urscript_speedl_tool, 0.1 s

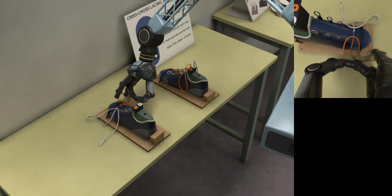R -56 1032 1241, -21 90 -38, -74 11 66, 0, tips 0 -6 157, 30 95 176, 0 12 159, -30 99 175. Base. Camera 1087, -1 63 77, 100 2 0

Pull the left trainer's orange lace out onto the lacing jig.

speedl(in_tool([-0.143, -0.040, -0.018, -0.49, -0.60, 0.30]), a=5)
rq_move(255)
set_thumb([0.000, 0.000, 0.000])
set_index([0.000, 0.000, 0.000])
set_middle([0.000, 0.000, 0.000])
set_ring([0.000, 0.000, 0.000])
set_base([0.000, 0.000, 0.00])
